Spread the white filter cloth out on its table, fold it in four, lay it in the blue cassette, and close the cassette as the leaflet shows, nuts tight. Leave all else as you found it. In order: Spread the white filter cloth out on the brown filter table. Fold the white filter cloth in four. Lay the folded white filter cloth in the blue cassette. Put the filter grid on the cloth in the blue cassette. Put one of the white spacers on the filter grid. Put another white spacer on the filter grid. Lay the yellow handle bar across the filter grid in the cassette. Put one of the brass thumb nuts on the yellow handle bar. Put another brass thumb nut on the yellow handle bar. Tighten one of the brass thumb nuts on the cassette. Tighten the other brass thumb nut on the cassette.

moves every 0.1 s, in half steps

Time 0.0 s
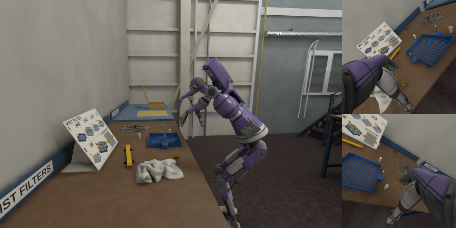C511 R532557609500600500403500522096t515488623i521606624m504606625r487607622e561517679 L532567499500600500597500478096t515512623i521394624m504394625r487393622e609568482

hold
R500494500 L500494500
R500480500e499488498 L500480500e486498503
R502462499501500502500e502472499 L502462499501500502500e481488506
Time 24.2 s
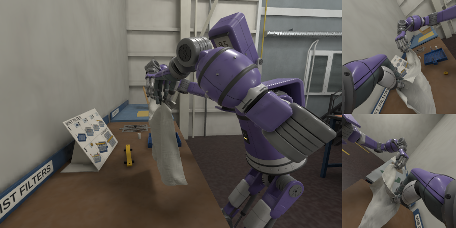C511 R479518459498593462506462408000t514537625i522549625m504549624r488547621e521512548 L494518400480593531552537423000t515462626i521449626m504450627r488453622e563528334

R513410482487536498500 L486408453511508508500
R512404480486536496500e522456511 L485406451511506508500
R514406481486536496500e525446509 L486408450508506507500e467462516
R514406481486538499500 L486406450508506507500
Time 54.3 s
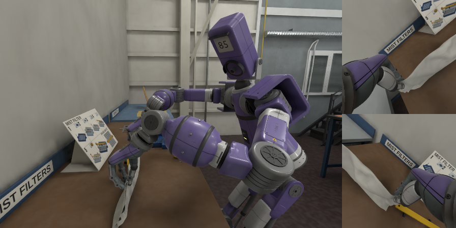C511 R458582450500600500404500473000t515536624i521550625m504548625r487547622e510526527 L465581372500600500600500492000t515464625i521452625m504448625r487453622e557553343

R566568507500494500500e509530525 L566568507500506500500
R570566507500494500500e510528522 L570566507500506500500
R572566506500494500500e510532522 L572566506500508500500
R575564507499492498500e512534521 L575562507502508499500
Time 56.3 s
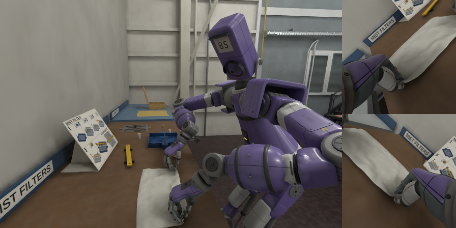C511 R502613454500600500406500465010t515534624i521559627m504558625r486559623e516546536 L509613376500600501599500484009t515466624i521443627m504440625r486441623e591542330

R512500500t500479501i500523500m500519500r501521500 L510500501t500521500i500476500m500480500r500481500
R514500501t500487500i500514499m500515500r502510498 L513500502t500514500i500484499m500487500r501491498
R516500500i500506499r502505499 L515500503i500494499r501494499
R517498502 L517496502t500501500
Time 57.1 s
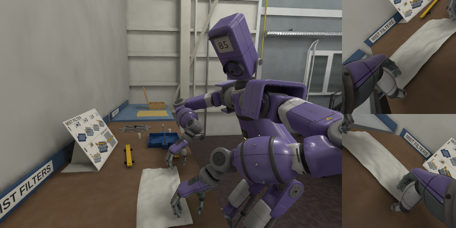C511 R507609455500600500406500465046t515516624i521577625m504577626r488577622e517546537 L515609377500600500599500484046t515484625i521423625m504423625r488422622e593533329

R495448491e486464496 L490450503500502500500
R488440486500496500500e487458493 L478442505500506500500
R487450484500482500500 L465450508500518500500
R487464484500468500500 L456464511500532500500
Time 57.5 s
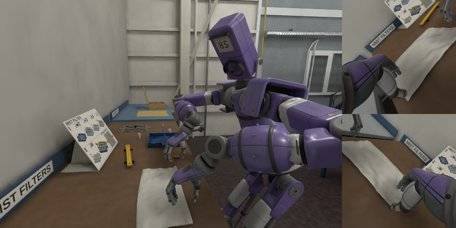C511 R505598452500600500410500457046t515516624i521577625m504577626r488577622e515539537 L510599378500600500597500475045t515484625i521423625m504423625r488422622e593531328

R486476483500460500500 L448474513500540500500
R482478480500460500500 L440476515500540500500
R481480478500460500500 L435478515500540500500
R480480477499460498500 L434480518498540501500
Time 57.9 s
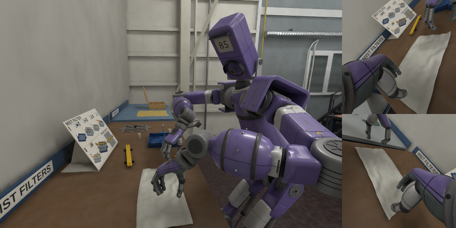C511 R502594448500600501425500433046t515516624i521577625m504577626r488577622e515533539 L497594381500600501586500449045t515484625i521423625m504423625r488422622e585546331

R480478477499460498500e496466497 L436480517498542501500
R480478477500460500500e495464498 L438480516500540500500
R480478477498460501500e494466489 L435478515500540500500
R479480475500460500500 L436478517500540500500
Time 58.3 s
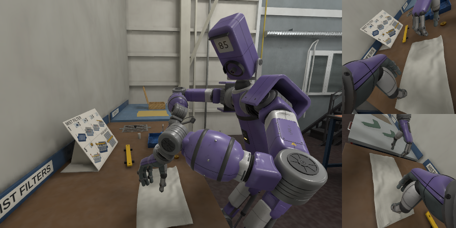C511 R498590443500600500447500415046t515516624i521577625m504577626r488577622e514526538 L484589385500600500568500427045t515484625i521423625m504423625r488422622e568555338

R479478475500460500500 L436478517498540501500
R481480478500462500500 L441482514499536503500
R488488486498476501500 L462486510499524503500
hold
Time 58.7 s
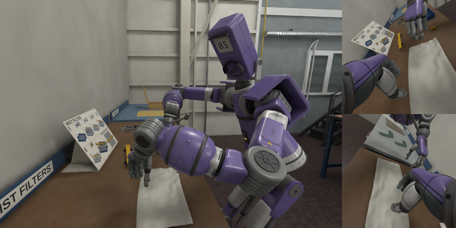C511 R495586439500600500466500406046t515516624i521577625m504577626r488577622e513522535 L475586387500600500551500414045t515484625i521423625m504423625r488422622e553557346

hold
hold
R500500500
hold
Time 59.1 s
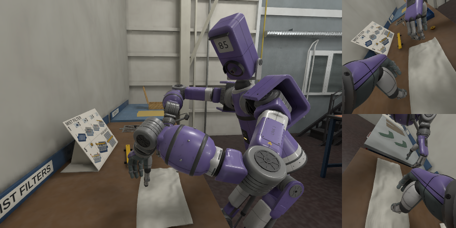C511 R495586439499600500466500406046t515516624i521577625m504577626r488577622e513522535 L475586387499600500551500414045t515484625i521423625m504423625r488422622e553556347

R503504494502496499500 L498506508500504500500
R509514479502488499500 L497514520500510500500
R519526460499480498500 L496528539502520499500
R526538443499472498500 L493538554500528500500
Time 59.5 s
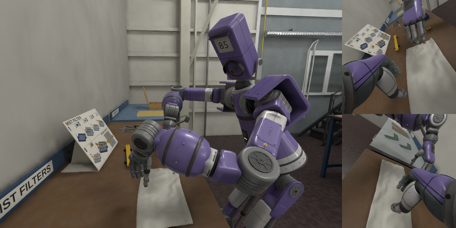C511 R497589435500600500473500404046t515516624i521577625m504577626r488577622e511524531 L474589391500600500544501410045t515484625i521423625m504423625r488422622e551558349

R530544434500466500500e479524432 L490546565499534498500
R532546430500464500500e480526426 L491546567499536498500
R529544436500464500500e486530433 L493544561500536500500
R526544444499466498500e491538439 L493544554500534500500
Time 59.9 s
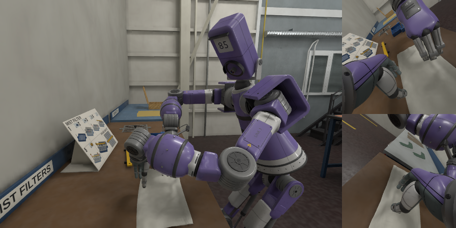C511 R503598422501600501498501400046t515516624i521577625m504577626r488577622e507529517 L473598404501600500521500402045t515484625i521423625m504423625r488422622e543562358

R521552454498474501500e497542449 L495554544500526500500
R515570469498488501500e501548461 L497572531
R508574482e503544473 L499574519
R503554494 L500554509
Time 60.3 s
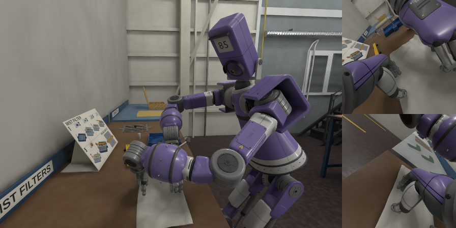C511 R506612414501600501510500400046t515516624i521577625m504577626r488577622e507538508 L472613411501600500510500400045t515484625i521423625m504423625r488422622e540566365

R499528498 L498528501
L502514499
hold
hold
R499506503m501501500
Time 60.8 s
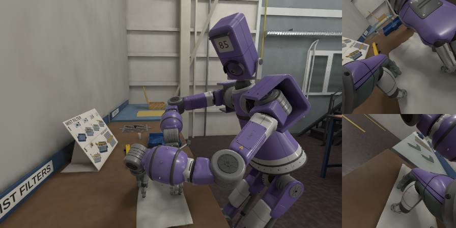C511 R506614414500600500509500400046t515516624i521577625m504577625r488577622e507540507 L472614411500600500510500400046t515484625i521423625m504423625r488422622e540567366

Rt500506500i500495500m500495500r500495500 Lt500494500i500505500m500504500r500505500
hold
Ri500495500r500495500 Lt500494500i500505500m500505500r500506500
Rt500505500i500495500m500495500r500495500 Lt501494500i500505500m500504501r500506500
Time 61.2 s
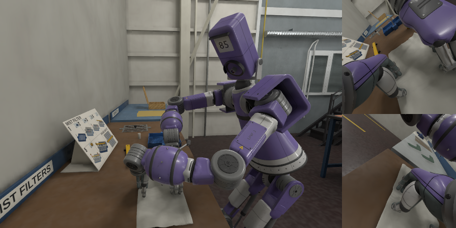C511 R506614414500600500509500400038t515519624i521572625m504572625r488572622e507540507 L472614411500600500510500400038t514481625i521428625m504427625r488428622e540567366

Rm500495500r500495500 Lt501494500i500505500m500504501r500506500
Rt500505500i500495500m500495500r500494500 Lt501494500i500505500m500505500r500506500
Rt500505500i500495500m500495500r500494500 Lt500494500i500505500m500505500r500506500
Rt500506500i500495500m500495500r500494500 Lt500493499i500505500m500505500r500506500
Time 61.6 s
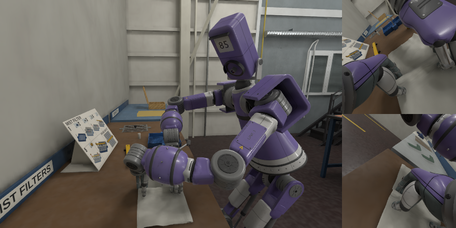C511 R506614414500600500509500400029t514522625i521566625m504566625r488564622e507540507 L472614411500600500510500400028t515476625i521434626m504433625r488436622e540567366

Rt500506500i500495500m500495500r500494500 Lt500493499i500506500m500505500r500506500
Rt501507500i500495500m500495500r500494500 Lt500493499i500506499m500505500r500506500
Rt501507499i500495500m500495500r500494500 Li500506500m500504500r500506500
Rt500508499i500495500m500495500r500494500 L499506498t500496500i500505500m500504500r500506499
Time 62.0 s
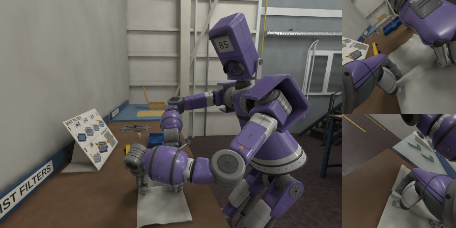C511 R506614414500600500509500400020t515526625i521561625m504561625r488558622e507540507 L472614411500600500510500400016t515471624i521439625m504439625r488443622e540567366

Rt500507500i500495500m500495500r500494500 Lt500496500i500505500m500504500r500506499
Ri500495500m500495500r500494499 Lt500496500i500506499m500504500r500506500
Rt500506500i500494500m500495500r500494499 Lt500494500i500507500m500504501
Rt500502499i500494500m500494500r500494499 Lt500498500m500504501r500505500
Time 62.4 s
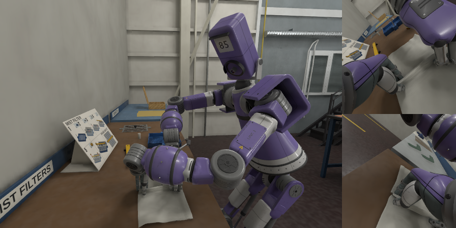C511 R506614414500600500509500400008t514531625i521554626m504554626r488550622e507540507 L472614412500600500510500400011t515470625i521444627m504443626r488450622e540567366

Ri500494499m500494500 Li500503499m500505500
Ri500494498m500494499 Lm500507499
Rt501504499i500498499m501499499 Li499501499m500507499
Rt501509498i500497499m501500499r500499500 Lm500504499
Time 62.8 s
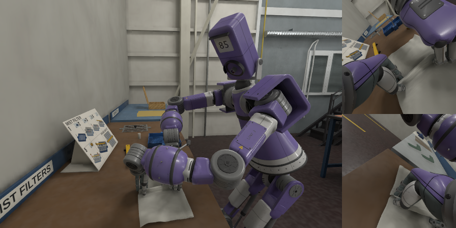C511 R506614414500600500509500400004t514530624i521549625m504550625r488547621e507540507 L472614412500600500510500400010t515471625i521444626m504447626r487452622e540567366

Rt502513497i499496499m501499499 Lt500491498i499505499m500501499
Rt502514497i499494498 Lt500486496i500508497m501502498
Rm500497499 Lt501483495i500509497m501504498
hold
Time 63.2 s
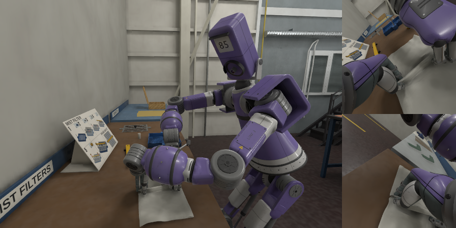C511 R506614414500600500509500400002t514533625i521549625m504550625r487547622e507540507 L472614411500600500510500400002t516465624i521448625m504449625r488453622e540567366

Rt502514496i499493497
Rm500496498 Lm500502499
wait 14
R500484500 L502484499
R500462500 L501462497
R498446501 L499444498t500489497
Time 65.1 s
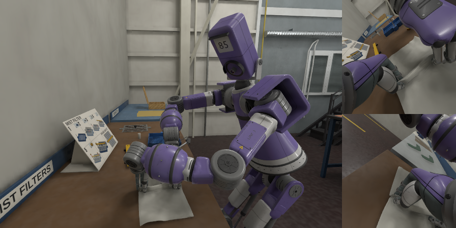C511 R506612414500600500509500400001t514533624i520549625m504550625r487547622e507538508 L472612411501600500510500400001t516465624i521448625m504449625r488453622e540566365

R501448502 L500448500e492476486
R500466500 L500466500
R500488500 L500488500i499506498m500503499
hold
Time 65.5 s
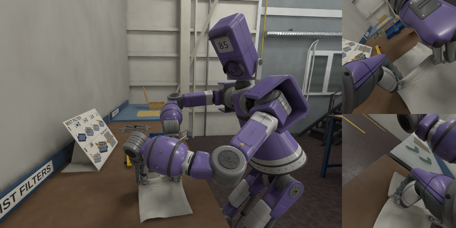C511 R506604414500600500509500400001t514533624i520549625m504550625r487547622e506534509 L472604411500600500510500400001t516464624i521448625m504448625r488453622e539563363

Lt500489497
hold
R500492504 L500492504i500507498
R499476514e500480516 L499476514t500488496
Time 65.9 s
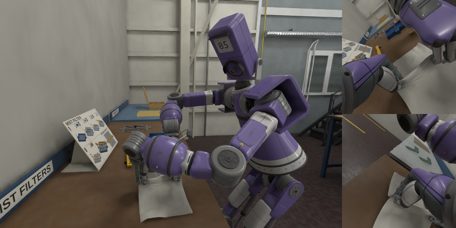C511 R506602415500600500509500400001t514533624i520549625m504550625r487547622e506534509 L472603412501600500510500401001t516464624i521448626m504449625r488453622e539563363

R497452527e500466530 L498452529m500504499
R495430541e504456545 L496430543500502500500i499508497
R494414551e508452557 L494414551
R493410554e513452561 L496410555t500487496
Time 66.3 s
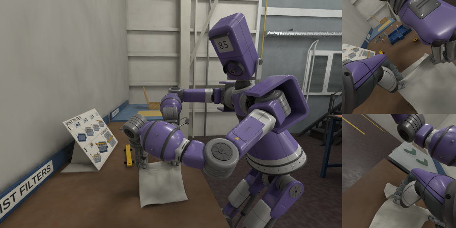C511 R505590422500600500509500400001t514533624i520549625m504550625r487547622e507526518 L471590419500600500509500400001t516464624i521448626m504449625r488453622e534558366

R494414556e516458558 L497414557
R492418557e520462557 L493418558m501504498
R493426566e525468562 L493426566
R492436573e529476566 L492436573
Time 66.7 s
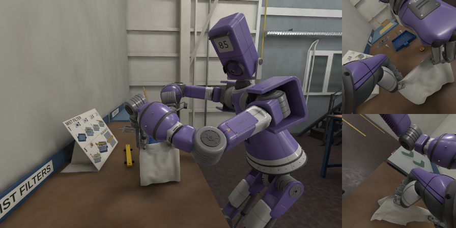C511 R504571436500600500509500400001t514533624i520549625m504550625r487547622e511518531 L470572433500600500509500400001t516464625i521448626m505449625r488453622e527551372

R493470563e524492553 L496468564m500504498
R496518534 L498518533
R502562499 L499562498
R503576469 L501578468
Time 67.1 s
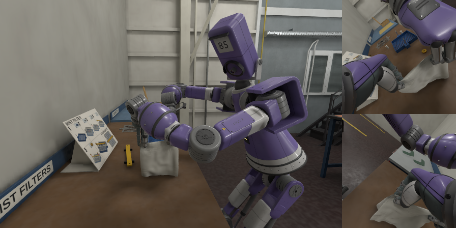C511 R503576441501600500509500400001t514533624i520549625m504550625r487547622e514519538 L469576438501600500509500400001t516464625i521448626m504449625r488453622e525551377

R504576450 L504576450
R506570440e474528437 L507570439
R508570432e475528429 L508568432
R507564430e479530429 L507564430
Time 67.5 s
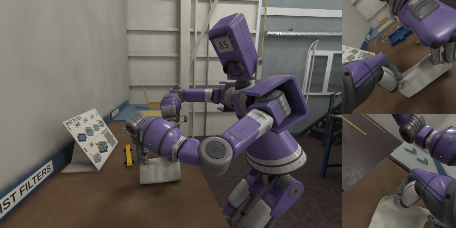C511 R504591429501600501509501400001t514533624i520549625m504550625r487547622e509526526 L471591426500600500509500400001t516464625i521448626m504449625r488453622e532558370

R507564430500500500500e483534427 L507564430
R508560427e487536423 L506562428
R508556427e492536422 L506556428
R508546432e496530431 L505546431
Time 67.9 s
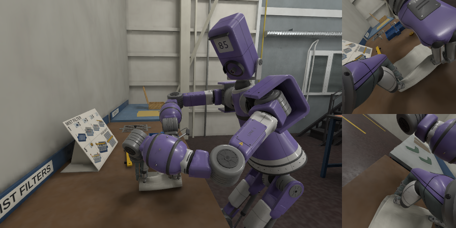C511 R506603414501600501510501400001t514533624i520550625m504550625r487547622e506533510 L472603411501600500509500400001t516464625i521448626m504449625r488453622e538562364

R507538437e499526436 L507538437
R507534437e504526436 L507534437
R506530435e507526437 L507530437
R506530435e510524435 L506530433
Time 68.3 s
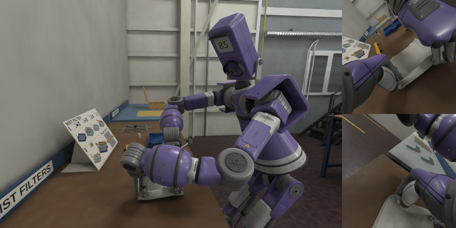C511 R507609403501600501510501400001t514533624i520550625m504550625r487547622e507539497 L473609400500600500509500400001t516464625i521448626m504449625r488453622e543563360

R505524447 L505526447
R502512471 L502510471
hold
L501500502
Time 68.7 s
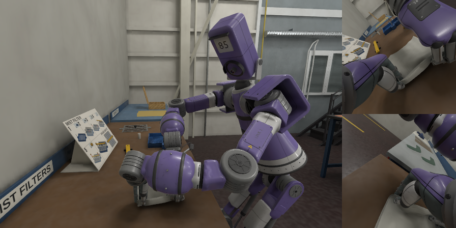C511 R508612396501600501510501400002t514533624i520550625m504550625r487547622e508541490 L474612393501600500509500400001t516464625i521448626m504449625r488453622e544563358

hold
R500500500
hold
R500500500t502507498i500499500m500502500r499505501 L499500498t500493498i500502499m500499500r499495501
R501500497t501497499i501512501m500513500r499518502 Lt499505499i500489500m500487500r499483501
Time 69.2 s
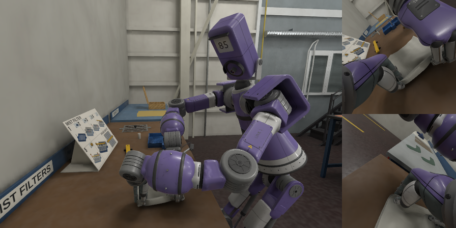C511 R508612396501600501509501400002t514534624i520551626m504552625r487550622e508541490 L474612392501600500509500400002t516464625i521448626m504448626r487450622e544563358

R501500493t501488500i501521500m500516500r499522501 L500500496t499514500i500481501m500483500r500478501
R501500490t500485500i500522499m500518500r500519499 L500500491t499516500i500481499m500481500r500480499
R500500488i500514499m500512500r501511498 L502500487i500487499r501488499
R502500487t500496500 L502500487t500504500i500495499
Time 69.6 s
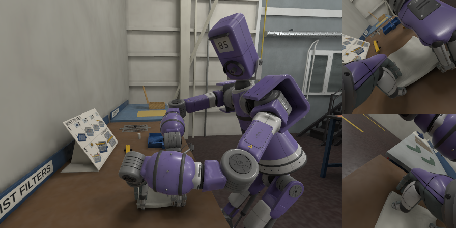C511 R508612394501600501509501400037t515521624i521573625m504572625r487572622e509542488 L474612391501600500509500400037t515479624i521427625m504427625r487427622e544563358

R501498486i500501500 L503500485
R502498483 L502498483
R501492481e505512488 L501492481
R502484483e505514493 L500484484
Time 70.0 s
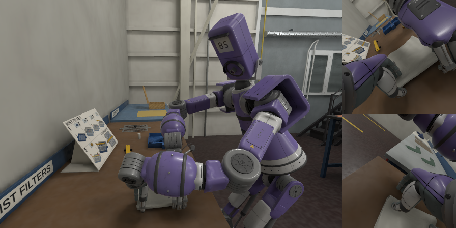C511 R508611390501600501510501400038t515520624i521573625m504573625r487574621e509543485 L474611387501600500509500400038t515480624i521427625m504427625r488426622e545562357

R501464493e502508504 L500462491
R499442503e496492514 L499440503
R495434521 L498432522
R496438534 L499440535
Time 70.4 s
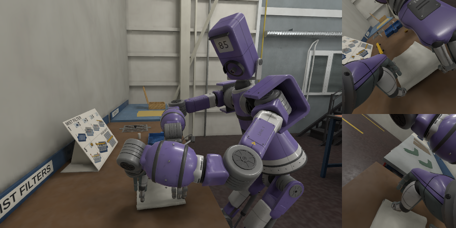C511 R508600392501600500509500400038t515520624i521573625m504573625r487574621e509542488 L474600389500600500509500400038t515480624i521427625m504427625r488426622e544559355

R496460530 L498460529
R499484514 L498484513
hold
hold
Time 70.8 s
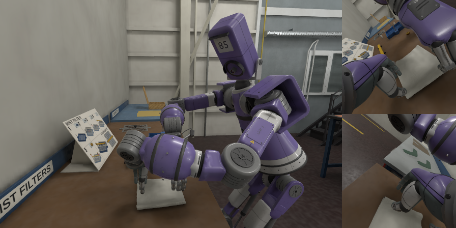C511 R508596395501600501509500400038t515520624i521573625m504573625r487574621e507539492 L474596391501600500509500400038t515480624i521427625m504427625r488426622e543558355

R498520501t500499500i500501500m500501500r500501500 L499520498t500501500i500499500m500499500r500499500
R500542504 L498542496
R499568507498500501500 L497568495501500502500
R498580508e508540502 L495582491
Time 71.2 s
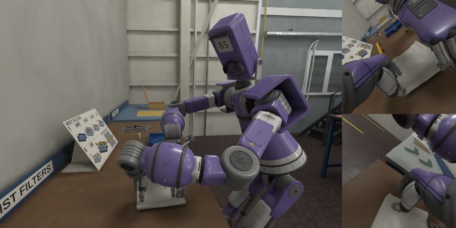C511 R508604396501600500510500400039t515520624i521574625m504574625r487574621e508543492 L473604391500600500509500400039t515480624i521426625m504426625r488425622e544560357

R498572505 L496572493
R499546503 L498546496
R500520500 L498520501
L501508502
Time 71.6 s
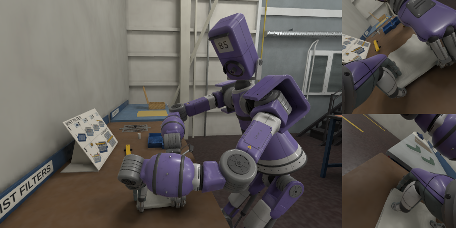C511 R507614396500600500509500400040t515520624i521574625m504574625r487574621e510549492 L473614390499600501509501400039t515480624i521426625m504427625r488425622e544564359

hold
hold
Rt501502500i500498500m500498500r500498500 Lt500497500i500501501m500501501r500503500
Rt500504500i500496500m500495500r500495500 Lt500495500i500504501m500504501r500505500
Ri500496500 Lt500495500i500504500r500505500
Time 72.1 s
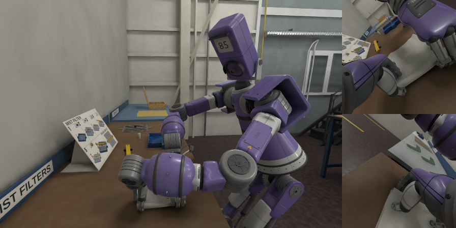C511 R507614396500600500509500400037t515520624i521573625m504572625r487572621e510549492 L473614391499600501509501400035t515478624i521428626m504428625r488428622e544564359

Rt500504500i500496500m500495500r500496500 Lt500495500i500506500m500504500r500505500
Ri500496500m500495500r500496500 Lt500496500i500506500m500505500r500505500
Rt500504500i500496500m500495500r500496500 Lt500496500i500506500r500506500
Ri500496500m500495500r500496500 Lt500496500i500507500m500504501r500506500
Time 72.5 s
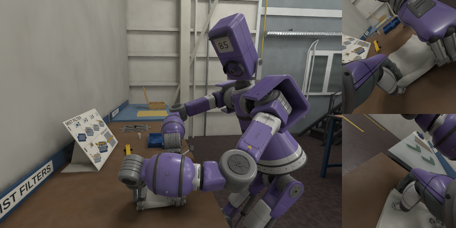C511 R507614396500600500509500400029t514522624i521567625m504565625r487566621e510549492 L473614391499600501509501400023t516473625i521434626m504433625r488435622e544564359

Rt501505500i500496500m500495500r500496500 Lt500495500i500507500m500504501r500506500
Ri500496500m500495500r500496500 Li500507499m500505500r500506500
Rt501505500i500496500m500495500r500496500 Lt499495500i500508499m500505500r500506500
Rt500506500i500495500m500494500r500496500 Lt499495500i500507499m500505500r500506500
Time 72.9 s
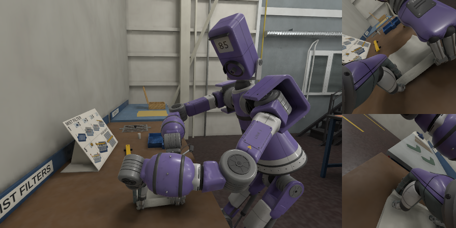C511 R507614396500600500509500400022t515524625i521562625m504560626r487561621e510549492 L473614391499600501509501400013t516468625i521442626m504438625r488443622e544564359

Rt500506500i500495500m500494500r500495500 Lt499494500i500506500m500505500r500506500
Rt500507500i500495500m500494500r500495500 Lt499494500i500506500m500505500r500506500
Rt501508500i500495500m500494499r500495500 Lt499493499i499507499m500501500r500506500
Rt501508499i500495500m500493499r500495500 Lt499496499i499509498r500505499
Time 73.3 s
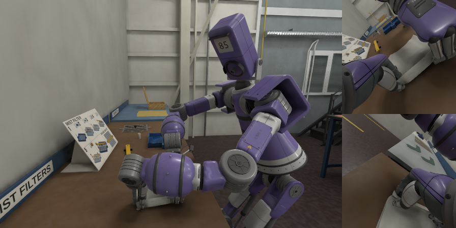C511 R507614396500600500509500400012t514528625i521556626m504553626r487556622e510549492 L473614391499600501509501400008t516466626i521445627m504440626r488451622e544564359

R500506500t501503499i500494500m500494499r500495500 Lt499493498i499506498m500502499r500501499
Ri500494500m500494500r500495500 Lt500488496i499507497m500504499
Ri500494499r500495500 Lt500483495i499509497m500505499
Rt501506499i500498499m501498499r500495500
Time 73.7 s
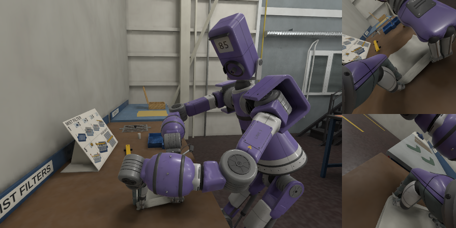C511 R507614396500600500510500400006t514528625i521549625m503548626r487550622e510549492 L473614391499600501509501400006t516466625i521448626m504443625r488451621e544564359

Rt501511498i500496498m501497498 Lt500482495i500508497m500503499r500501500
Rt502515497i499495498m501496498 Li500510496m500503499
Rt502516496i499496498
Rm500495498
Ri500496498 Lt500482495r500501500
Lm500502500
Rt502515496
